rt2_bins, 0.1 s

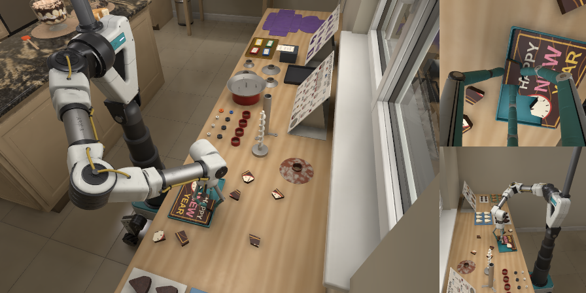R 435 -210 45, 0 0 -100, -96 30 0, 31, tips 0 -24 199, 20 11 199, -17 9 200. Base. Camera 704 -762 1002, -25 65 -72, 95 31 -5

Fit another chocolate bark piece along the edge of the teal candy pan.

0 128 128 126 128 128 128 231 128 128 128 128 128 128 128 128 128 128 128 128
